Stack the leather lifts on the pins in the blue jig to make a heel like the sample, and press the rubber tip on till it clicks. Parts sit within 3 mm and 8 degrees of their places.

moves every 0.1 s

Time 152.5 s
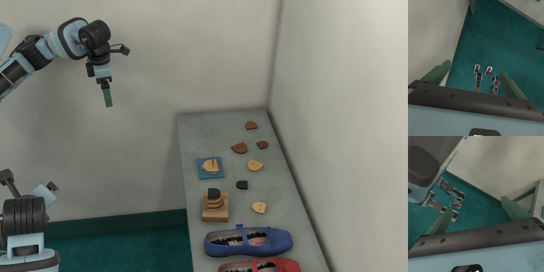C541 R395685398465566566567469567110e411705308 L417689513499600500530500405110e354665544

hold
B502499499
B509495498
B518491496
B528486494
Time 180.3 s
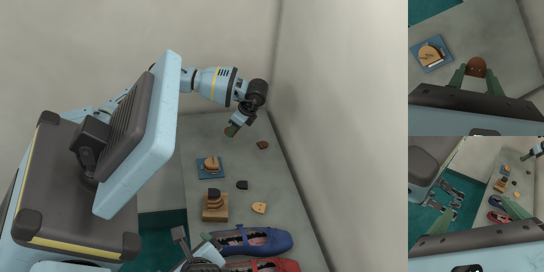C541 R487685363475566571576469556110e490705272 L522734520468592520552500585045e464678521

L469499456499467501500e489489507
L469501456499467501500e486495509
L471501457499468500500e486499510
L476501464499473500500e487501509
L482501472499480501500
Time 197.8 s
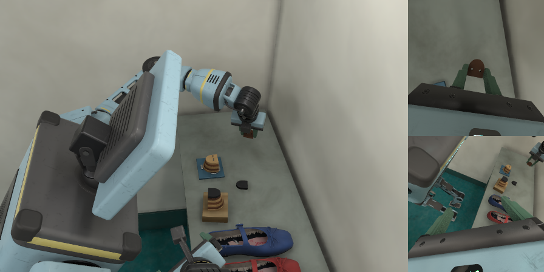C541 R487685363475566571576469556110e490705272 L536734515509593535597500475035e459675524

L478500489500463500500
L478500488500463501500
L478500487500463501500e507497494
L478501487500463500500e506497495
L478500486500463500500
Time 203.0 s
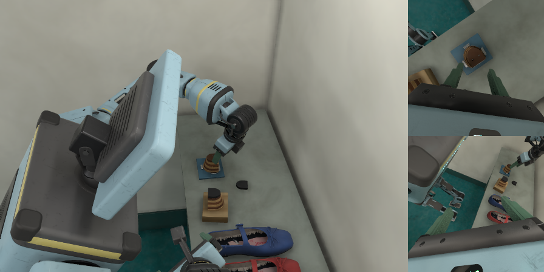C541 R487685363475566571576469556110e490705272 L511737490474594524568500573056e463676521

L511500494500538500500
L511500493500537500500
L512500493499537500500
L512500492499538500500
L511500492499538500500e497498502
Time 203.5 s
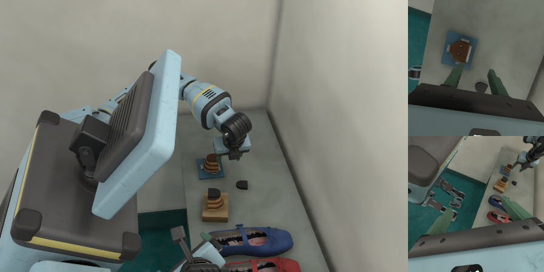C541 R487685363475566571576469556110e490705272 L518737486495594534599501511056e464676520

L512500491499538500500e496495502
L512500491500538500500
L511500491500537500500
L511499490499537500500
L511500490499538500500
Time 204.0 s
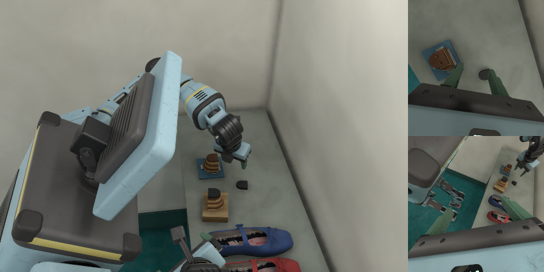C541 R487685363475566571576469556110e490706272 L524737481518594528583501445056e461675522

L511500489500538501500
L510501489500537501500e493499505
L510501489500538501500
L509503489500538501500
L509506489500537501500
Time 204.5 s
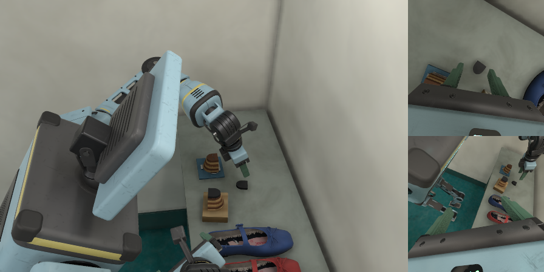C541 R487685363475566571576469556110e490706272 L529737476529595511534501406056e458676524

L507512491500530500500
L505515494500522500500
L503515497500512500500
L501510499500504500500
L500506499
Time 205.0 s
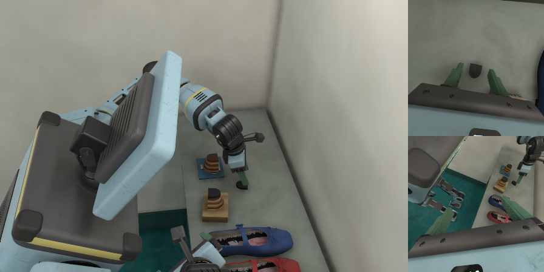C541 R487685363475566571576469556110e490706272 L532744473531595498493501400056e458680525

L500503499
L500501500
hold
hold
hold
L500508500500500500496
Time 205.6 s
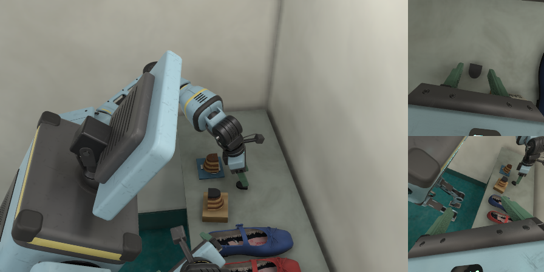C541 R487685363475566571576469556110e490706272 L532745472531595498493501400056e458681525

L500516500500500500490e502503499
L500518500
L500515499500500500496
L499512500
L500507500
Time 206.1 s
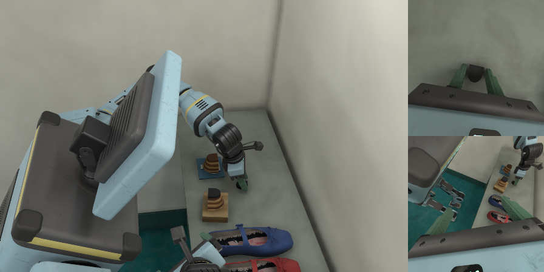C541 R487685363475566571576469556110e490706272 L532753472531595499493501400042e460683524

hold
hold
L500500500500500500484
hold
hold
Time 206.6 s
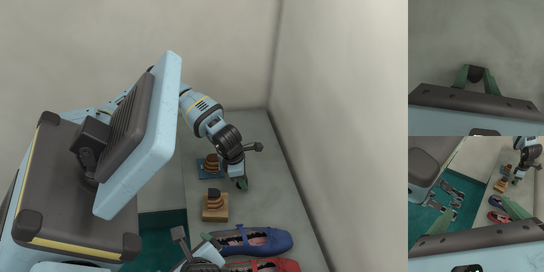C541 R487685363475566571576469556110e490706272 L532753472531595498493501400033e460683524

hold
hold
L500500500500500500490
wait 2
L500489500
L498477502
L491467508500498500500
L482464515500496500500
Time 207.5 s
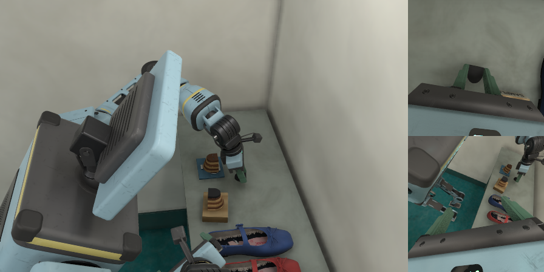C541 R487685363475566571576469556110e490706272 L529743475531595499495501400033e457680526

L474469523500494500500
L468479529500493501500e463494518
L465488531500492501500e457498519
L464493531500492500500
L470498526500493500500
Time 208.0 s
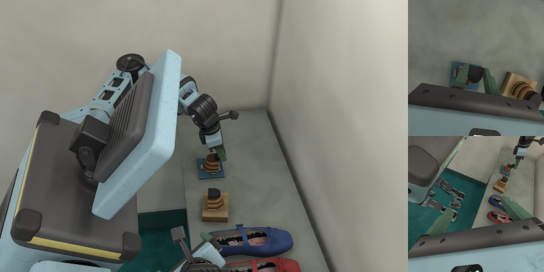C541 R487685363475566571576469556110e490705272 L511734490531595503508500400033e436679535

L478500520500495501500
L488504512500497501500
L495505505
L498504501
L499502501
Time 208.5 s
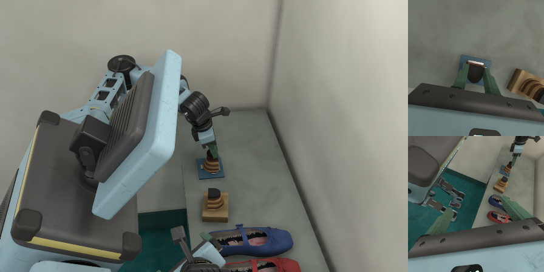C541 R487685363475566571576469556110e490705272 L507736494530595504512500401033e428681537

L500502500
hold
hold
hold
L500503500
L500505500
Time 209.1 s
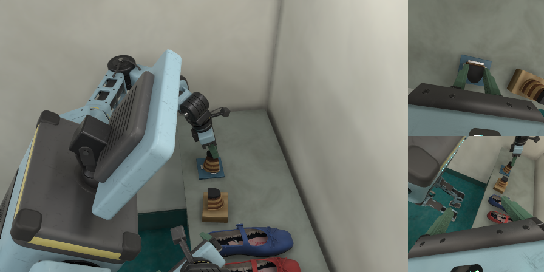C541 R487685363475566571576469556110e490705272 L507736494530595504512500401033e428681537

L500506500501499500500
L500505500
L501505500500500500500
L501505500
L500505500
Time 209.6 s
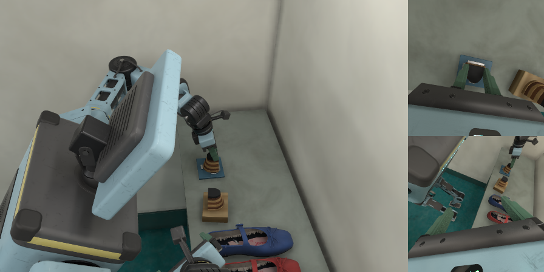C541 R487685363475566571576469556110e490705272 L507739494530595504512501401033e428682537

L500506500
L500506501
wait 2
L500502501
L500498501
L500497501
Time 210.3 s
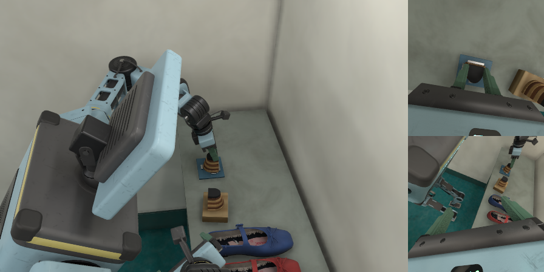C541 R487685363475566571576469556110e490705272 L507739493530595504512500401033e428682537

hold
hold
hold
L500500501
L500502501501500500517
hold
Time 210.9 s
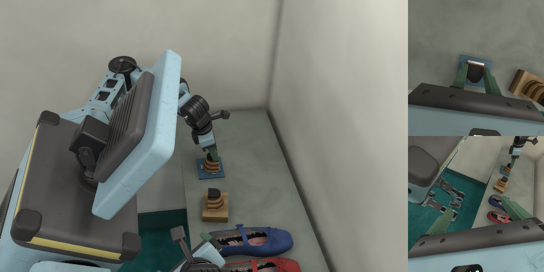C541 R487685363475566571576469556110e490705272 L507739494530595505513501401043e428682537

hold
hold
L500498499
L500488499
L500475500500500500535
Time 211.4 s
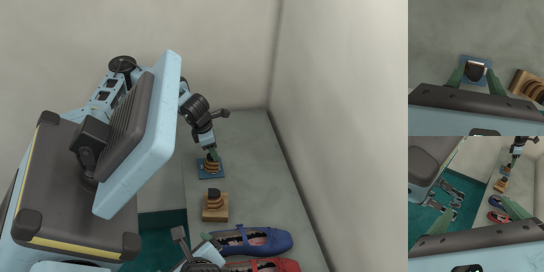C541 R487685363475566571576469556110e490705272 L507736494530595505512501401050e428682537

L499461500
L497453499e500485498
L494457497e498485499
L491468496
L490482496
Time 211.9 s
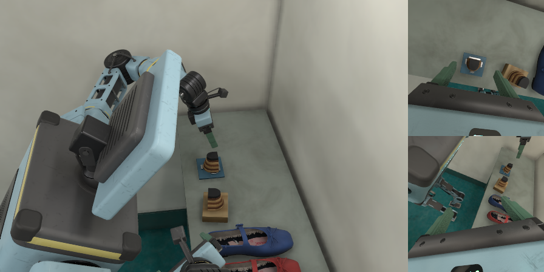C541 R487685363475566571576469556110e490705272 L504715492530595505512501401085e427676537

L492491497
L496497498
hold
hold
hold
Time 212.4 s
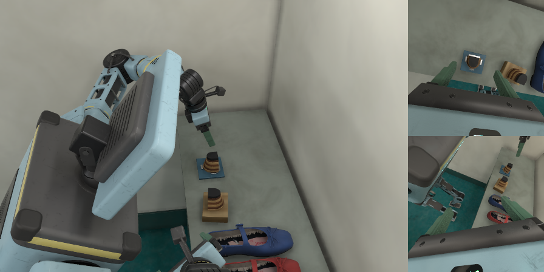C541 R487685363475566571576469556110e490705272 L502714492530595505513501401085e426675537

hold
hold
hold
hold
hold
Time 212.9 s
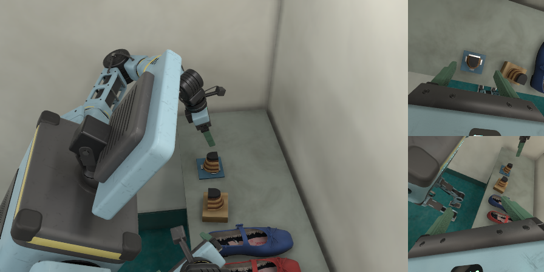C541 R487685363475566571576469556110e490705272 L502714492530595505512501401085e426675537

done
